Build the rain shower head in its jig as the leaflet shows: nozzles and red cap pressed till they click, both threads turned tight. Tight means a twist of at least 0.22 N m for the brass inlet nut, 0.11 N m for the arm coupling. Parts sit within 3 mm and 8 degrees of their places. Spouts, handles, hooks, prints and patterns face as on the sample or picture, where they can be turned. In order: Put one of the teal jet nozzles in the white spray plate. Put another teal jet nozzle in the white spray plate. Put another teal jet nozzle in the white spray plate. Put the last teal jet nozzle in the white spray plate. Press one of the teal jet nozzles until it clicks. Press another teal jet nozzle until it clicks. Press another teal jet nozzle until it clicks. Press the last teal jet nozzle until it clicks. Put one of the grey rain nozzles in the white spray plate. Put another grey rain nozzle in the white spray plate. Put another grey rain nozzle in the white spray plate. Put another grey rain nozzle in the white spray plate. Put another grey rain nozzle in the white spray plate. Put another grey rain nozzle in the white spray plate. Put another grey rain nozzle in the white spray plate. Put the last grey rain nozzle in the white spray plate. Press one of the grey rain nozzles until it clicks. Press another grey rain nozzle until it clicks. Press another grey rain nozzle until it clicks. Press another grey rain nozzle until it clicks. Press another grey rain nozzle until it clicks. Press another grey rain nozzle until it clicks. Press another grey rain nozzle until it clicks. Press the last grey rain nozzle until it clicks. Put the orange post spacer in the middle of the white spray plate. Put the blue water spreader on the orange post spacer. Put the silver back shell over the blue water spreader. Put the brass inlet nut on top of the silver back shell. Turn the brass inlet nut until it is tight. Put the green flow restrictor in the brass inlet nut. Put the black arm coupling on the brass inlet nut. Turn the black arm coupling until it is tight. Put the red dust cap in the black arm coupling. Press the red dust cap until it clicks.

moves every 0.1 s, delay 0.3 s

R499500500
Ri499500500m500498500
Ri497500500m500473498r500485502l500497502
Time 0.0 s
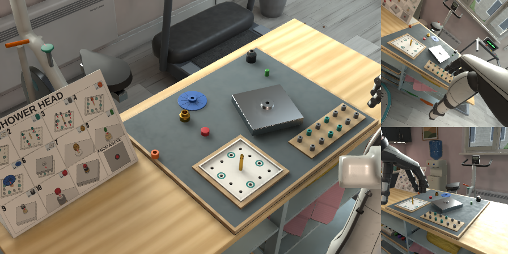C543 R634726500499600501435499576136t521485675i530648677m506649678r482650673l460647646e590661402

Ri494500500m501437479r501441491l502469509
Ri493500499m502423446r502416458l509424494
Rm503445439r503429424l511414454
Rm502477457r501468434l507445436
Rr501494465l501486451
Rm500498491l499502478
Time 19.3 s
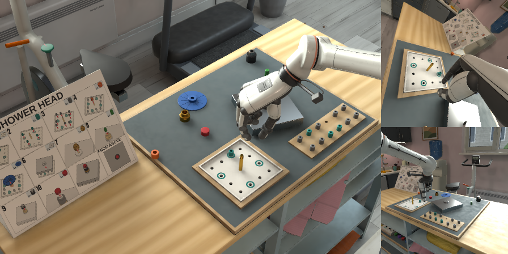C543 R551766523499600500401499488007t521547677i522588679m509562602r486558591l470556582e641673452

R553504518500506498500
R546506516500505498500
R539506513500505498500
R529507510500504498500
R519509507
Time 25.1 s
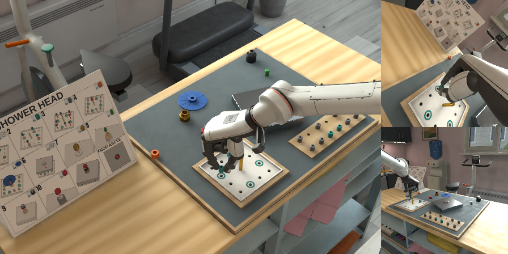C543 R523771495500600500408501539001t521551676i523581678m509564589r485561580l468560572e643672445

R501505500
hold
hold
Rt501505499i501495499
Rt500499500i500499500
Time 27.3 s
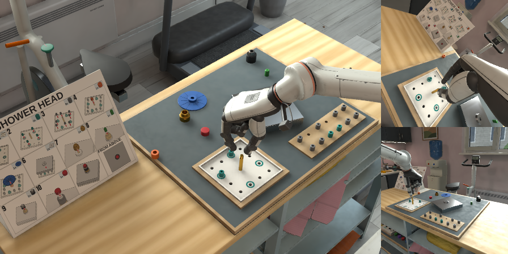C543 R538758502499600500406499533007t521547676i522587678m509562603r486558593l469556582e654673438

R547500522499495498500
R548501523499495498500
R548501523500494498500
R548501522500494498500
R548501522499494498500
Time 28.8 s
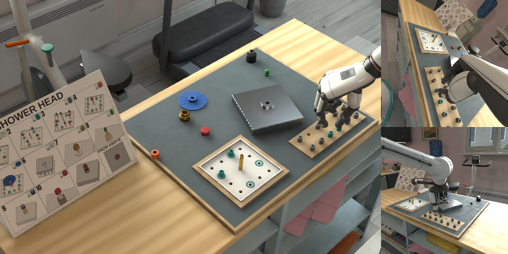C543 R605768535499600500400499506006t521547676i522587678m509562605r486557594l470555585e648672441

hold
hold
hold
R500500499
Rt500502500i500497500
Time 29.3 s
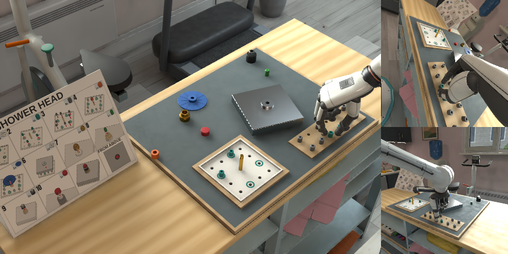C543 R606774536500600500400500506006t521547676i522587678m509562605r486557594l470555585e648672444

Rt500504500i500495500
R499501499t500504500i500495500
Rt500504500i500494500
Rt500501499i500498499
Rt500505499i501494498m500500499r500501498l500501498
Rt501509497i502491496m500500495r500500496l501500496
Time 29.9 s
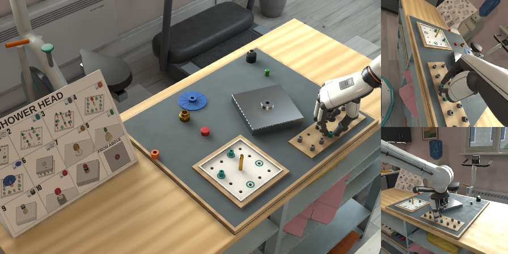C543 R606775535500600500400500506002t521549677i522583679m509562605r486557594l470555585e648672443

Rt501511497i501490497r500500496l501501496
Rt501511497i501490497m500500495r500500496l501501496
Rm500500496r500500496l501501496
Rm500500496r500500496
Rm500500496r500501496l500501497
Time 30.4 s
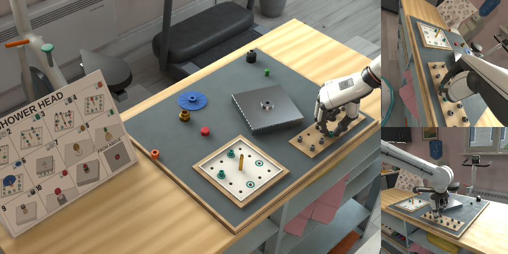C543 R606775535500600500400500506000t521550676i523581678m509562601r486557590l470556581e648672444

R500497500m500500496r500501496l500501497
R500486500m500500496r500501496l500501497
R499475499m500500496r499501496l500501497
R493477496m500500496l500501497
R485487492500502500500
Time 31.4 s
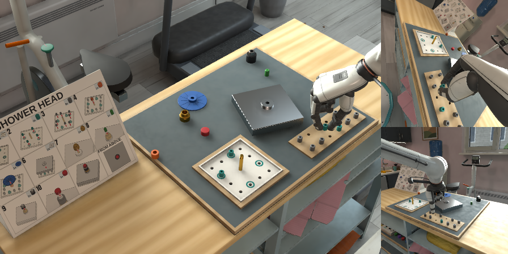C543 R597765531500600500400500510000t521550676i523581678m509564590r486559580l469559572e649673437

R451499475501506502500
R450501475500507502500
R451502476500507501500
R457503479501505502500
R464503482501504502500
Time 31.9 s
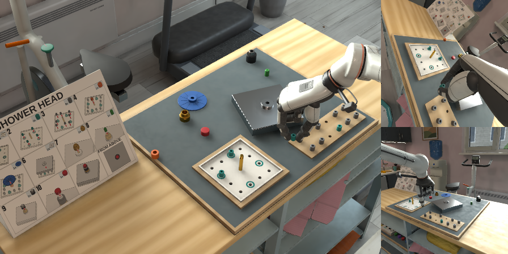C543 R571764518501600500402501521001t522551676i523581678m509564589r485561579l469560572e654673431

R474504486501504502500
R484506491
R492508496500501502500
R498508499
R501506500
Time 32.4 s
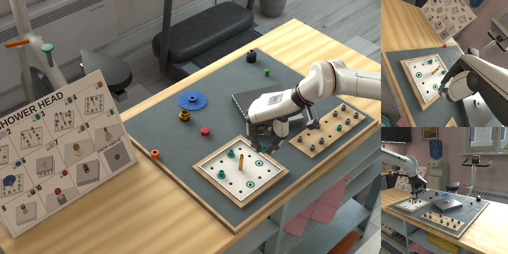C543 R552766508501600500404501530001t522551676i523581678m509564589r485561579l469560572e656673434

R501505500
R501503501500500500500
hold
hold
hold
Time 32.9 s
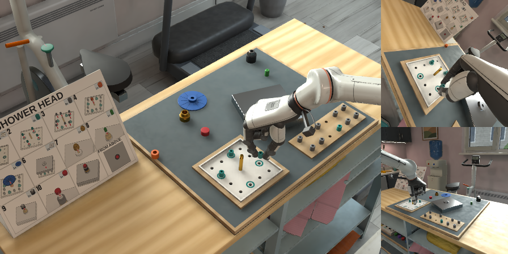C543 R551770507500600500405500530001t522551676i523581678m509564589r485561579l469560572e655673435

R500505499
R500510499
R500510500
R500507500
R500506500
R500505500
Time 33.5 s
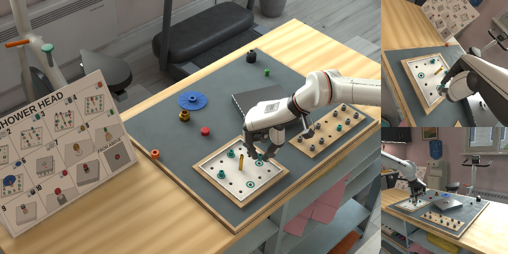C543 R551772507500600500405500530001t522551676i523581678m509564589r485561579l469560572e655673436

hold
hold
hold
R501499500t500508498i501493498
Rt500503499i500498499
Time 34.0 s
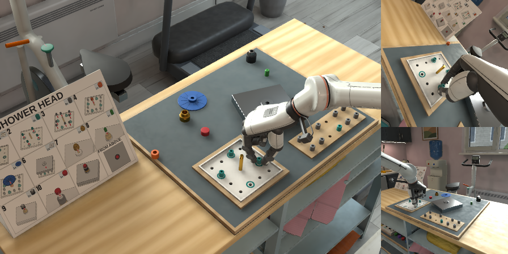C543 R550775507500600500405500530001t522551676i523581678m509564589r485561579l469560572e654673437

R501498500t500499500i500501500
Rt500498500i500501500
Ri500502500
Rt501498500i500502500
Rt500497500i499503500
R500498500t500498500i499503500m500499502r500499501l500499501
R501490500m500498507r500498506l501497504
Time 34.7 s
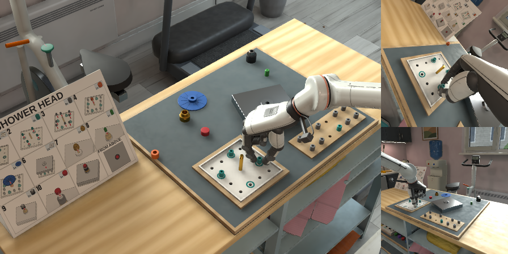C543 R550775507500600500405500530004t521548676i523583678m509564589r485561579l469560572e654673437

R501482500m500499505r500498505l501497508
R501485500m500499510r500498509l501498505
Rm500500506
Rm499501506r500501505l501500502
Rm499500503r500500503l501500502
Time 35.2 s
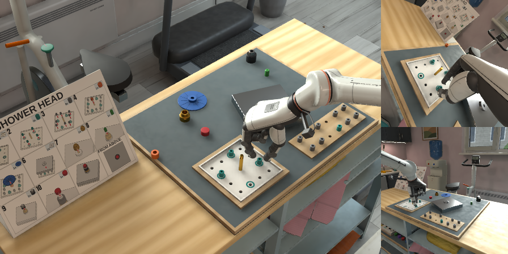C543 R551770507500600500405500530007t521546676i522587678m509562594r486559585l469556578e655673436

Rm500500503r500500503l501500502
Rm500500503l500500502
R504498502m500500503r500499502l500500502
R511496506500499500500l500500502
R521495511500498500500l501500502
R530495516500497500500
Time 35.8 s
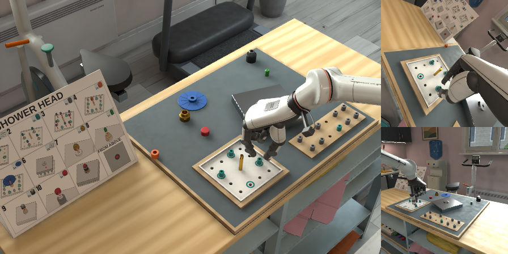C543 R550770507500600500405500530007t521546676i522587678m509562603r486558592l469556581e655673436

R538496521500495500500l501499501
R544496524499495500500
R547497525499495499500
R548498526500495499500
R548499527500494499500
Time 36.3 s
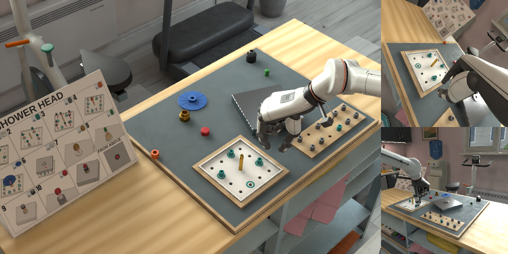C543 R563768514499600501403499525007t521546676i522587678m509562605r486557594l470556584e656673432

R548500526499494498500
R548502526499495498500
R548503526499495498500
R544504524499495498500
R539505521500495498500
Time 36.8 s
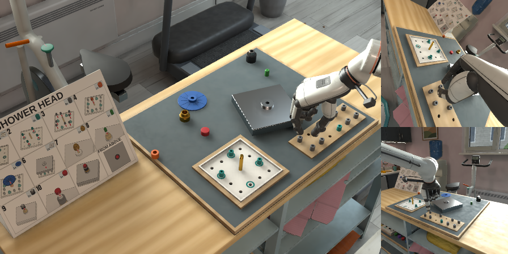C543 R588766529498600500401498515007t521546676i522587678m509562605r486557594l470555584e651673434

R531505517500497498500
R522505511499498498500
R512507507
R505511503500499499500
R501512500
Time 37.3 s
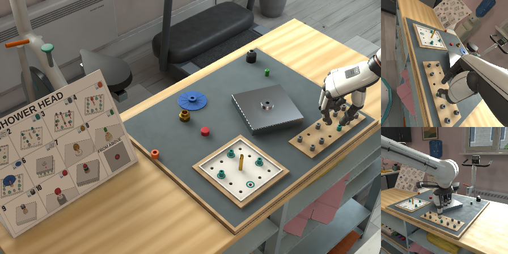C543 R610768541499600500400499507007t521546676i522587678m509562605r486557594l470555584e648672446

R500510499
R500506499
hold
R500500500
hold
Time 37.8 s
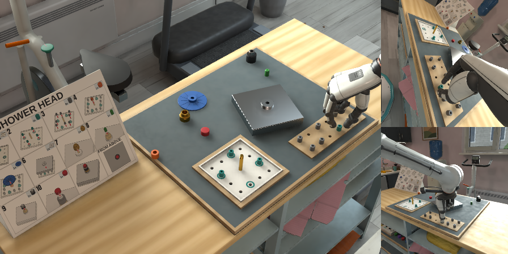C543 R613774543500600500400500506007t521546676i522587678m509562605r486557594l470555584e648673450

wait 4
R499500499
hold
hold
hold
R501499500t500505500i501494500
R501500500
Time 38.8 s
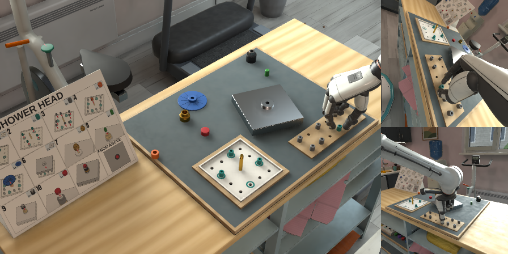C543 R613775543500600500400500506007t521546676i522587678m509562605r486557594l470555584e648673450

Ri501494500
Rt500500499i500498500
Rt500504499i500495498m500500499r500500499l500500499
Rt500508498i501491497m500500496r500500496l501501497
Rt501511497i502490496m500500495l501501496
Rm500500495r500500496l501501496
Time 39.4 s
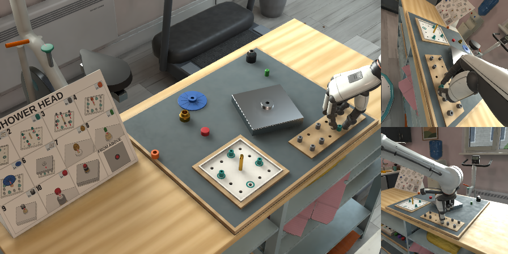C543 R613775543500600500400500506002t521549676i523582679m509562605r486557594l470555584e648673450

Rt502511497i502490497m500500495r500500496l501501496
Rt501510497m500500496r500500496
Rm500500496r500501496l500501497
R501497499m500500496r500501496l500501497
R501486499
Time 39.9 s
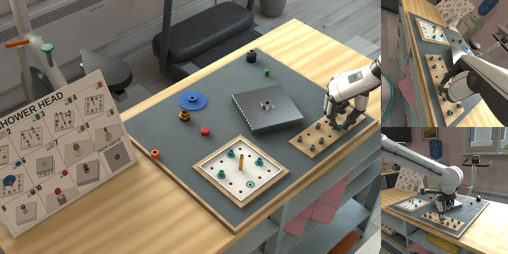C543 R613775543500600500400500506000t521550676i523581678m509562598r486557588l470557579e648673450

R499475499m500500496r500501496l500501497
R494478495t502510497m500500496l500501497
R488489490500499499500
R479495484500497499500m500501497r499502498
R471495478500496500500
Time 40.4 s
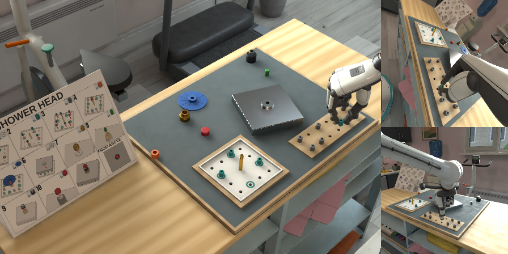C543 R613768542500600500400500506000t521550676i523581678m509562592r486558582l469558574e648672448

R465495473500496501500
R462495471500496501500m500501500r500502499
R461496470500496501500
R461497470500496501500
R460498469499495501500
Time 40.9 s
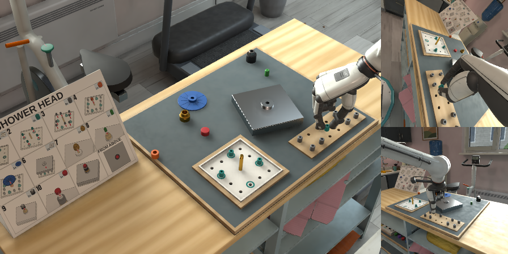C543 R598765531501600500400501500000t521551676i523581678m509564589r486560580l469559572e649672440

R461498470499495501500
R460499469500496501500
R460500470500496502500
R461501470500496502500
R460502470500496502500
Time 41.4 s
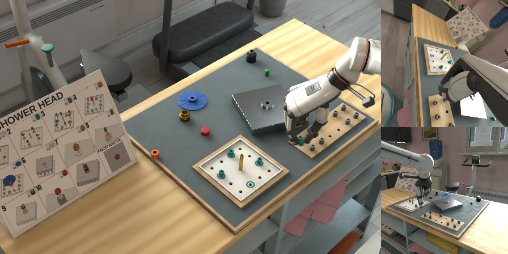C543 R577764514502600500400502491001t521551676i523581678m509564589r486561579l469559572e652673433

R460502469500496502500
R462502471499495502500
R466502474499496502500
R472503479500497502500
R479504484500498502500
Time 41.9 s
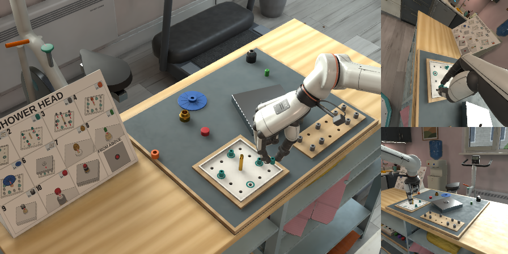C543 R555765497502600501401502483001t522551676i523581678m509564589r486561579l469559572e655673435

R486504490
R493506495499499501500
R499507499
R501506501
R501504501
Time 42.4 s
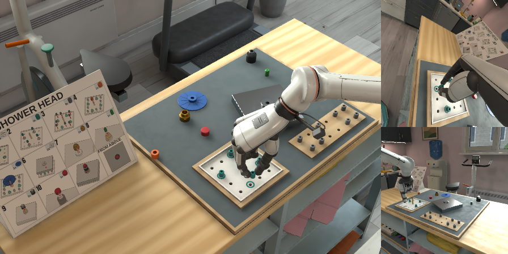C543 R543767488501600501402501479001t522551676i523581678m509564589r486561579l469559572e652672439

R501503500
R501501500
hold
hold
hold
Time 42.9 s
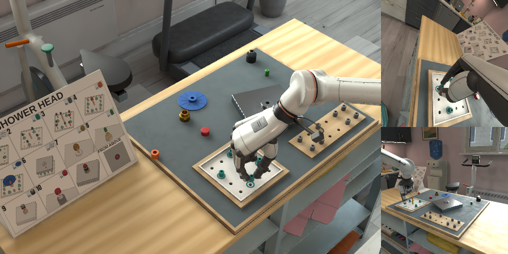C543 R543770487501600500402501478001t522551676i523581678m509564589r486561579l469559572e651672440

R500505501
R499510502
R499511501
R500508500
R501505500t503510498
R501504500
hold
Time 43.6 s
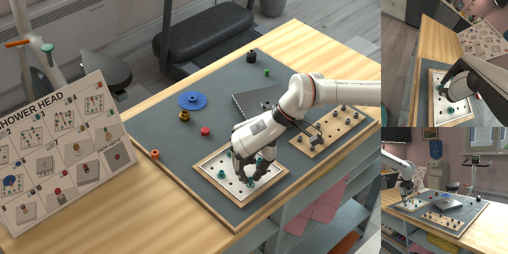C543 R543773488501600500402501478001t522551676i523581678m509564589r486561579l469559572e650672441

R501502500
hold
hold
Rt501505499i501495499
R501501500t499500500i500499500
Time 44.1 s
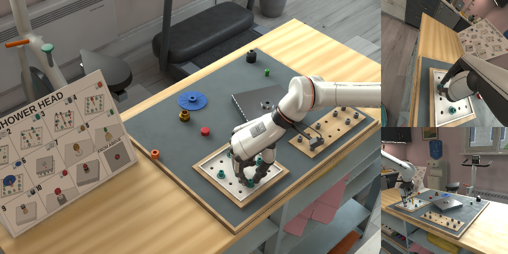C543 R543775488500600500402500478001t523550677i523581678m509564589r486561579l469559572e649672442

Rt500499500i500501500
Rt500498500i499502500
Ri500502500
Rt501497500i500503500
Ri500503500
R500497500t500499500i499503500m500498504r500498503l501498503
R501489500t499500500m500499505r500499505l500499505
R501482500m500498510r500496507l501496506
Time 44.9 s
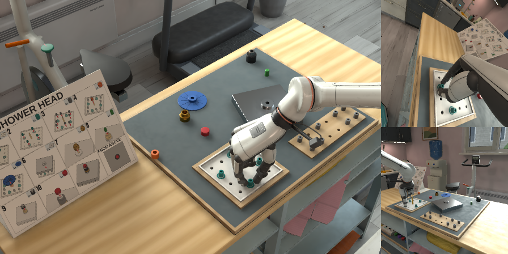C543 R543775488501600500402501478005t522547677i523583679m509564589r486561579l469559572e649672442

R501486500m500500507r500498508l501498507
Rr500500505l501499506
Rm499500503r499501505
Rm499500503r500500503l500500503
R501499501t499504500i500496500m500499506r500499504
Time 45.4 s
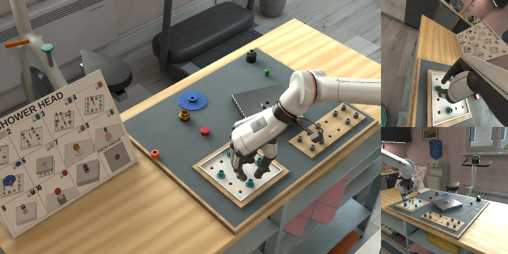C543 R543770488500600500402500478007t522546677i522586679m509562598r486557587l470555579e651672440

R506497503t499506500i500493500
R513495507t499506500m500500503
R520495516t500506500i501493500
R523498526t500506500i501493500
R517500533t500506499
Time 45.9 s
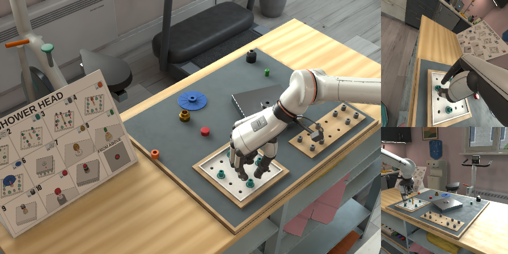C543 R543770489501600500402501478002t521549677i522583679m509561605r486557594l469555584e651672440

R509501536
R501502529t501505498i501493498m500500499r500500499
R498504519m500499495r500500496l501501496
R498505509i501495498
R500506503t500504499m500500495r500500496
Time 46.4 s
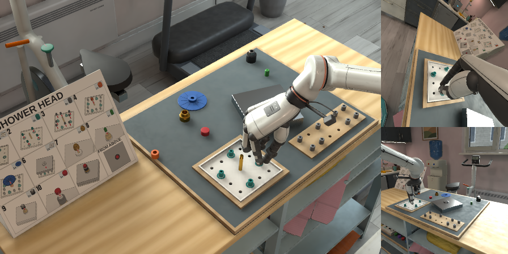C543 R552768503500600500402500478000t521557677i523575679m509562606r486557594l470555584e648672442

R503509500m500500496r500501496l500501497
R505512500m500501497
R507515501t500503499m500501498r499501497
R510521501
R510522501
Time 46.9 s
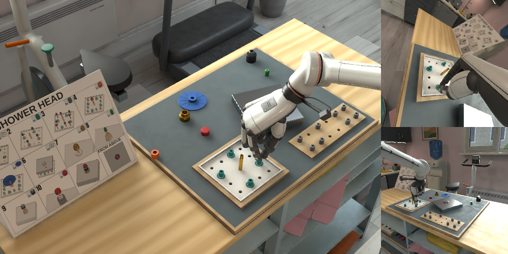C543 R551772508500600500402500478000t521557676i524574678m509561599r486557589l470557580e645672446

hold
hold
R501508500
R496496501
R493490505
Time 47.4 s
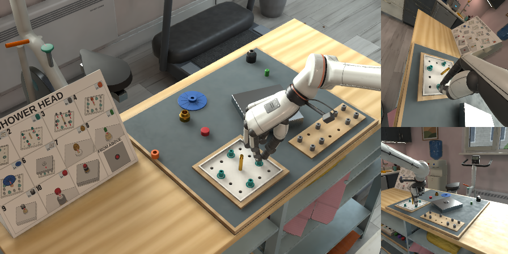C543 R552772508497600500402497479000t521558676i523576679m509562597r486558586l469557578e645672446

R491488511
R484493517
R475498520i500496499
R468500515
R466499507i501496499
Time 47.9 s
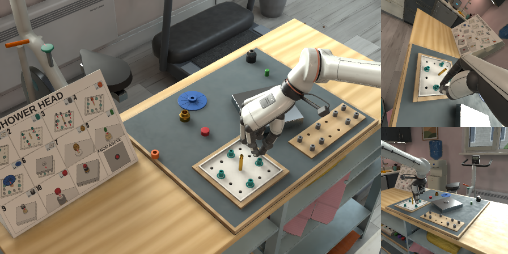C543 R549769510500600500402500478000t521557676i524574678m509562597r486558586l469557578e644673448

R473501501
R482503497t500502499
R492504497
R499505499
R504508500i500497499
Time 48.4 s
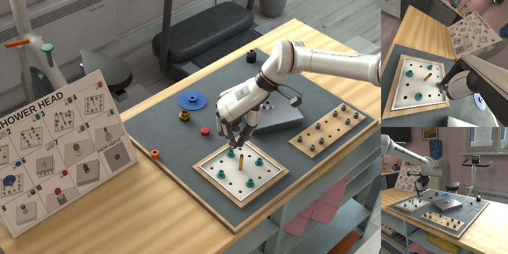C543 R533769516502600499402502478000t521557676i524574679m509562597r486558586l469557578e633675458

R506511500
R508514500
R509519501
R508520501
hold
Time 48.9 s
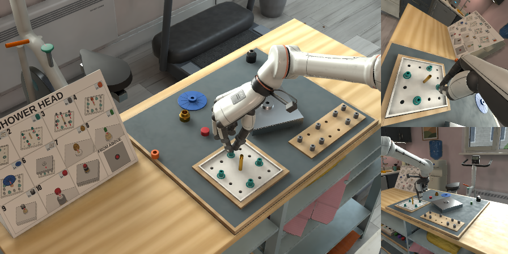C543 R531772516500600500402500478000t521556676i524574678m509562597r486558586l469557578e632675459

R507519500
hold
R506517500i501495499
R501507500t501508498i502490497
R496496499t502513496i503484494m500500497r500501498l501500498
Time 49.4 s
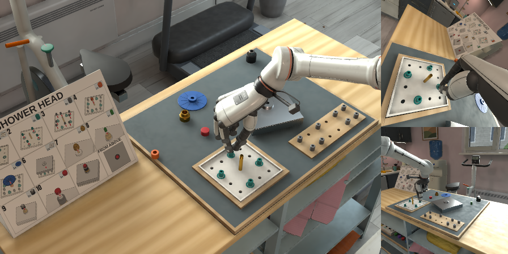C543 R532772516498600500402498478000t521557676i523575679m509562597r486558586l469557578e633675459

R491490496t501511497i502487495m500500496r500501496l501501497
R487488491t500502499i500496498m500500496l501501497
R483492483t500501499i500498499m500501497r500501497l500501497
R481497474m500501500r500501500l501500500
R486499467m500500502r500500502l501499502
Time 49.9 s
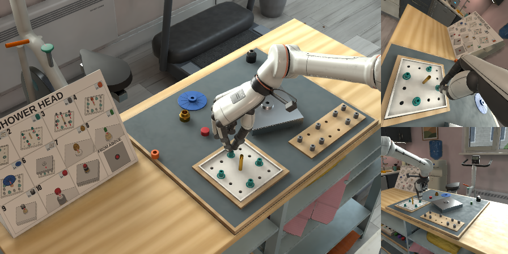C543 R530770515500600500402500478000t521558676i524573678m509562595r486559584l470558576e632676459

R494500465m500499503
R501501472m500499503r500500502l500499502
R504502482
R504505491
R502506497l501500501
